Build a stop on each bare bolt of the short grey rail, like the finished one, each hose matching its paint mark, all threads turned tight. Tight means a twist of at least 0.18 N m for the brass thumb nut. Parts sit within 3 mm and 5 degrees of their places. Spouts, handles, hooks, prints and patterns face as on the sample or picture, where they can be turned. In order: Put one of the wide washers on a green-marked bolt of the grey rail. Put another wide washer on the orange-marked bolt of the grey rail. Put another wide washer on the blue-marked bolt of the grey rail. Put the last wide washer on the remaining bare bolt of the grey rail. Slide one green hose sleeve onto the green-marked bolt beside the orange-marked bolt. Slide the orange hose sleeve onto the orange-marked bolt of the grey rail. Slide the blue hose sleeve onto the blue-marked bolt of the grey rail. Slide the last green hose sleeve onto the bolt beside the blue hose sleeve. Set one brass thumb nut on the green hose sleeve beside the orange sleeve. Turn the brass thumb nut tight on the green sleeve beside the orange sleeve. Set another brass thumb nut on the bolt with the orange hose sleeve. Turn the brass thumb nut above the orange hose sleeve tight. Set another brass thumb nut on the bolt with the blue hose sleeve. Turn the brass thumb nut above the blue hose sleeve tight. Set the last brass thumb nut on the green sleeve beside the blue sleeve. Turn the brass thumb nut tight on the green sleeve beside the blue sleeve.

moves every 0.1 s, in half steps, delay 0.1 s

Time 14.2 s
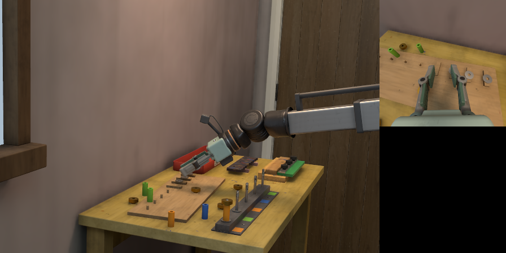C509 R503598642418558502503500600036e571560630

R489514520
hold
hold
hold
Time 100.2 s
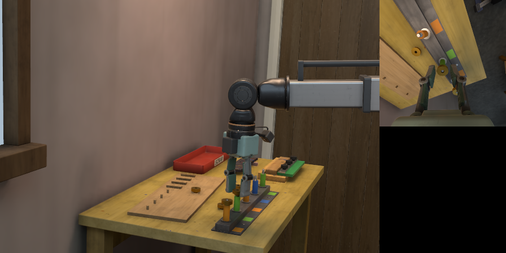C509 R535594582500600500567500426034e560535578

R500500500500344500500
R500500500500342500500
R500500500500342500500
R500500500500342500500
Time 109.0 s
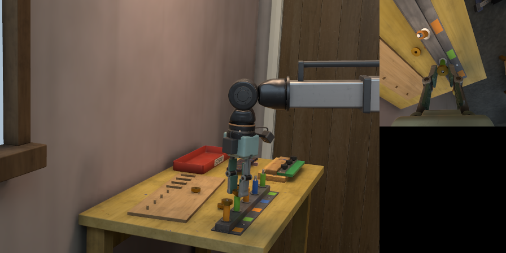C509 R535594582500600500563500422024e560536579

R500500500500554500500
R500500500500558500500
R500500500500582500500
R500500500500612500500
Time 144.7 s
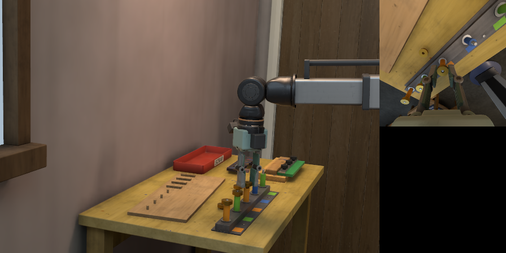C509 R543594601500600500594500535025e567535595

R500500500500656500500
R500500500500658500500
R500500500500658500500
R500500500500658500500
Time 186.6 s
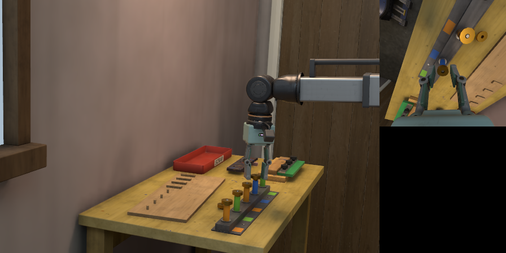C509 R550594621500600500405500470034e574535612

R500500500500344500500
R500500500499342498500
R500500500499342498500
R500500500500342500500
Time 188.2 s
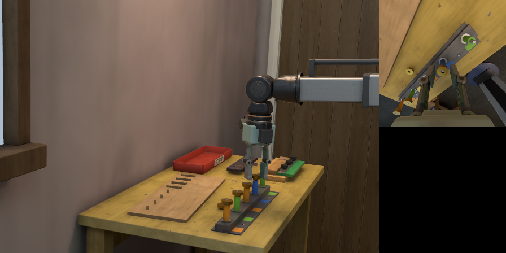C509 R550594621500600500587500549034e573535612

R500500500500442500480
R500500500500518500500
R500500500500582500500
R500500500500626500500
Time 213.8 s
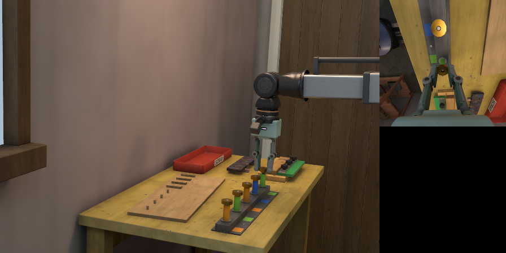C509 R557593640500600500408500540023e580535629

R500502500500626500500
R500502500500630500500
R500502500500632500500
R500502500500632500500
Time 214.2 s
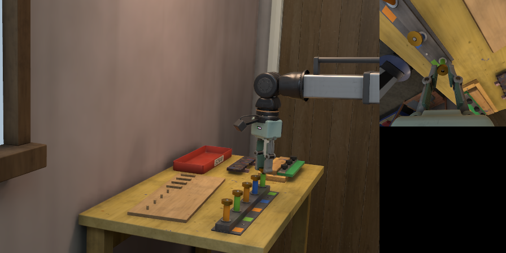C509 R558593640500600500452500588023e580535629

R498502501500626500500
R498502501500592500500
R498502501500554500500
hold
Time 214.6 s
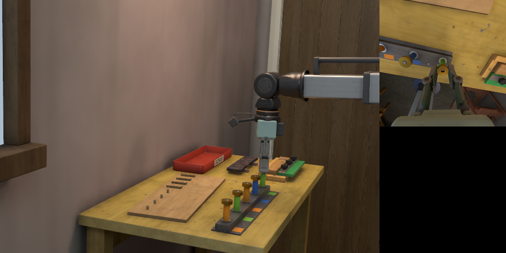C509 R558593640500600500516500599023e580535629

R498502501500508500500
hold
hold
R498502501500498500511
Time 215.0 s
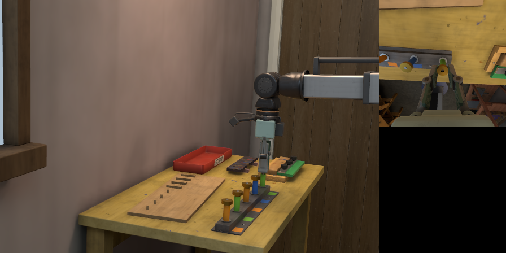C509 R558593640500600500526500597023e580535628

R498502501500490500500
R498502501500452500500
R500502500500408500500
R500500500500370500500
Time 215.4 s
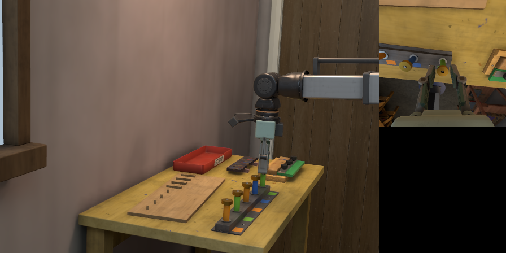C509 R557593640500600500521500598035e579535629

R502500499500352500500
R500500500500346500500
R500500500500344500500
R500500500500344500500
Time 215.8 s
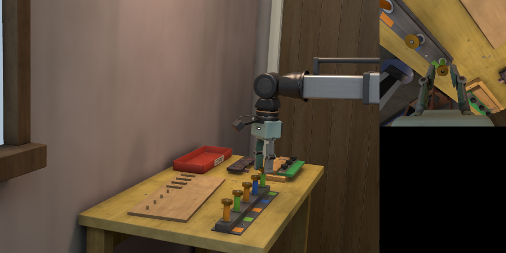C509 R557593640500600500442500582034e580535628

R500500500500344500500
R500500500500344500500
R500500500500344500500
R500500500500344500500
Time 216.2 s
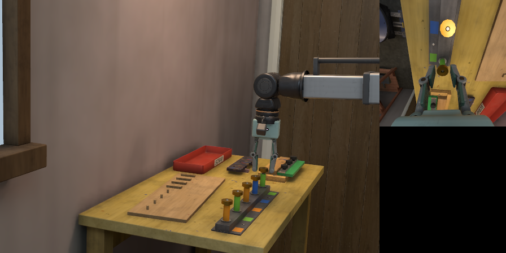C509 R557593640500600500401500512034e580535629

R500500500500344500500
R500500500500342500500
R500500500500342500500
R500500500500344500500
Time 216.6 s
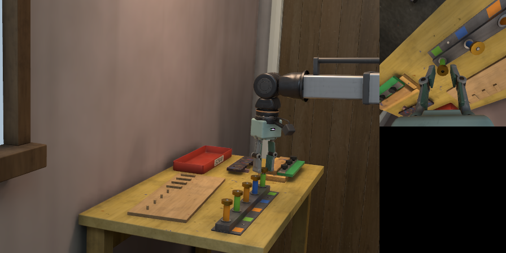C509 R557593640500600500425500434034e580535629

R500500500500344500500
R500500500500344500500
R500500500500344500500
R500500500500344500500
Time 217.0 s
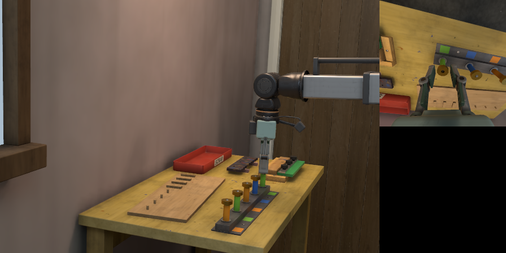C509 R557593640500600500498500400034e580535629

R500500500500344500500
R500500500500342500500
R500500500500342500500
R500500500500342500500
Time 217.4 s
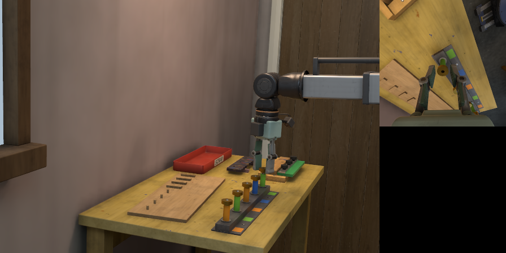C509 R557593640500600500573500432034e579535629

R500500500500344500500
R500500500500344500500
R500500500500344500500
R500500500500344500500
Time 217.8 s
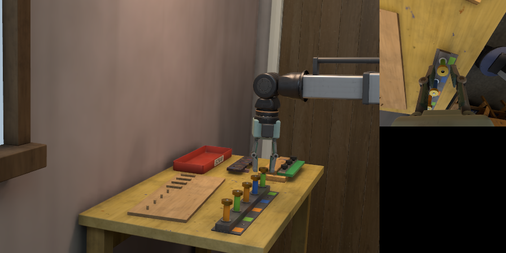C509 R557593640500600500600500508034e579535629

R500500500500352500500
R500500500500390500500
R500500500500442500479
R500500500500518500500
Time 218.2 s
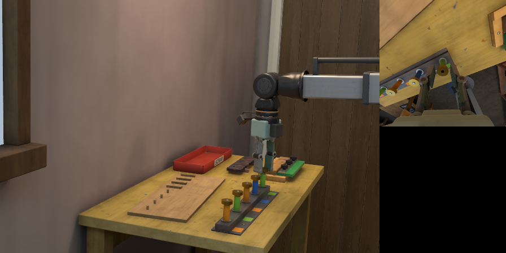C509 R557593640501600500569499573034e579535628

R500500500500582500500
R500500500500626500500
R500500500501646502500
R500500500501654502500
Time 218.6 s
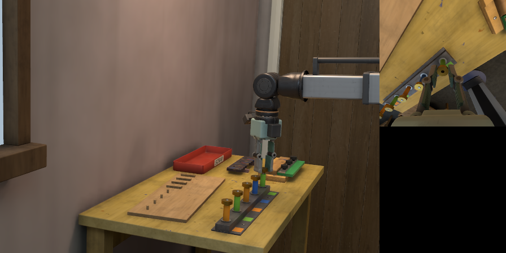C509 R557593640501600500591499541025e579535628

R500500500501656502500
R500500500500656500500
R500500500500656500500
R500500500500656500500
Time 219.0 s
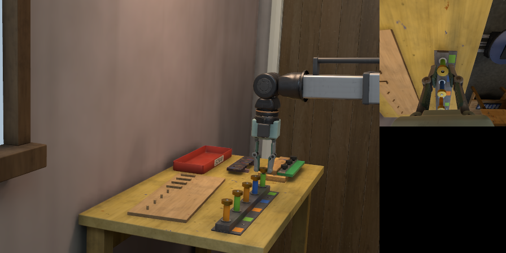C509 R557593640500600500592500461025e579535628

R500500500500658500500
R500500500500658500500
R500500500500658500500
R500500500500656500500
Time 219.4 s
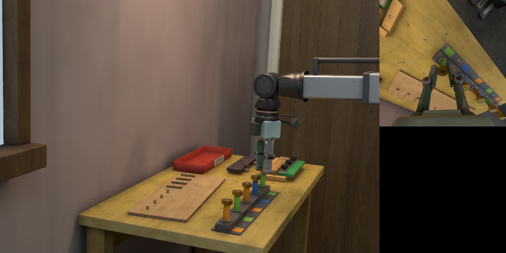C509 R558593640500600500533500405025e579535629

R500500500500656500500
R500500500500656500500
R500500500500658500500
R500500500502658499500
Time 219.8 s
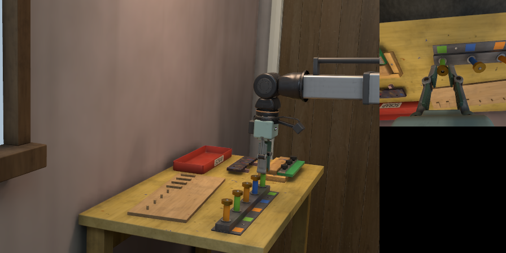C509 R557593640500600500461500408025e580535629

R500500500502658499500
R500500500500656500500
R500500500500656500500
R500500500500656500500
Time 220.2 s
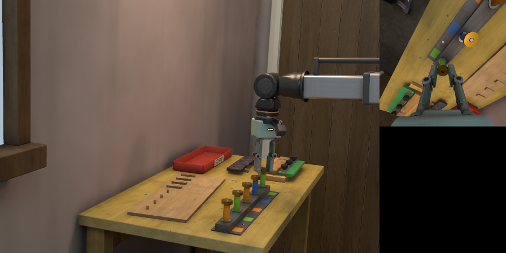C509 R557593640500600500403500477025e580535629

R500500500500658500500
R500500500500658500500
R500500500500658500500
R500500500500656500500
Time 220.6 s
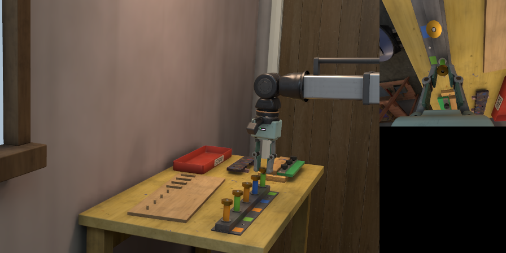C509 R557593640500600500412500548025e580535628

R500500500500656500500
R500500500500656500500
R500500500500650500500
R500500500500612500500
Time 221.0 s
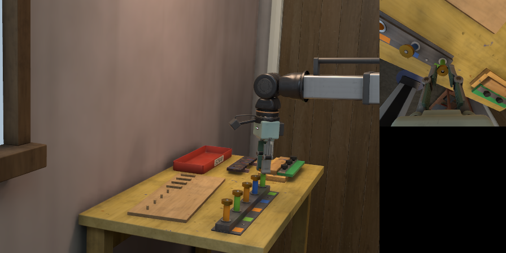C509 R557594640500600500487500599025e580535628

hold
hold
hold
hold
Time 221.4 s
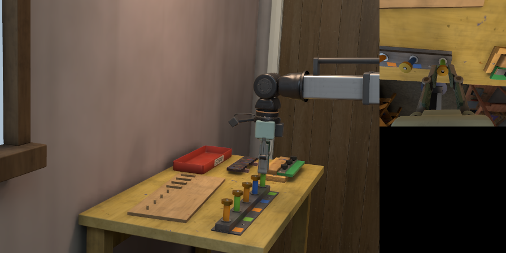C509 R557594640500600501525499597025e580535628

hold
R500500500500500500510
R500500500500492500500
R500500500500454500500
R500500500500408500500
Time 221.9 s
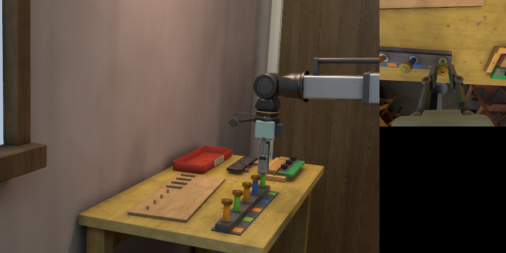C509 R557594640500600501525499597030e580535628

R500500500500370500500
R500500500499352498500
R500500500499346498500
R500500500499344498500
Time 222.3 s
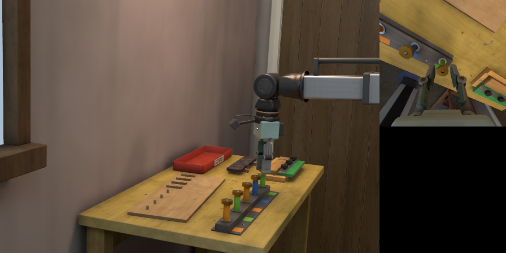C509 R557594640500600500470499595035e580535628

R500500500500344500500
R500500500500344500500
R500500500500344500500
R500500500500344500500
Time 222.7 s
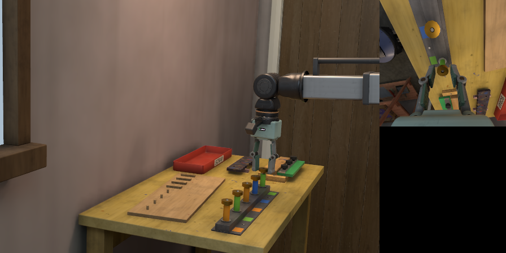C509 R557594640500600500409500542035e579535628

R500500500500344500500
R500500500500344500500
R500500500500344500500
R500500500500344500500
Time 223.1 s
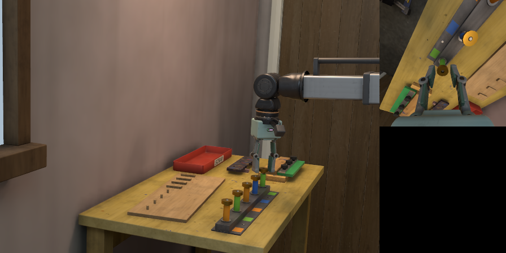C509 R557594640500600500404500471035e580535628

R500500500500344500500
R500500500500342500500
R500500500500342500500
R500500500500342500500
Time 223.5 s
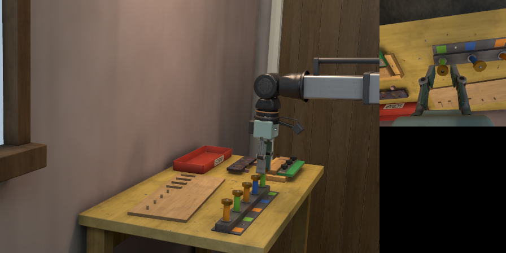C509 R557594640500600500467500406035e580535628

R500500500500344500500
R500500500500344500500
R500500500502344499500
R500500500502344499500
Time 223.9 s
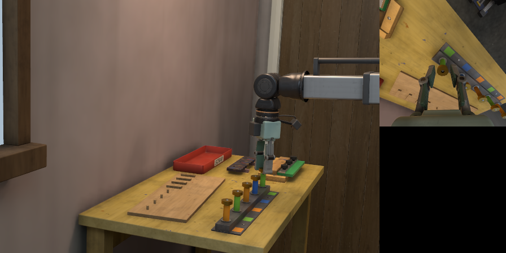C509 R557594640500600500548500412035e580535629

R500500500500344500500
R500500500500344500500
R500500500500344500500
R500500500500344500500
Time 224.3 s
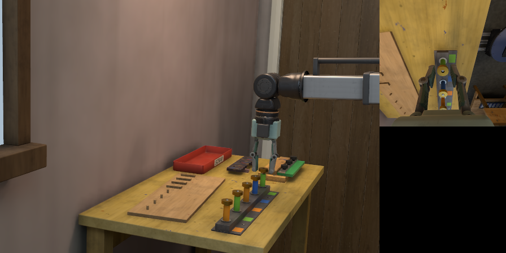C509 R557594640500600500597500477035e579535629

R500500500500342500500
R500500500500350500500
R500500500500388500500
R500500500500442500479
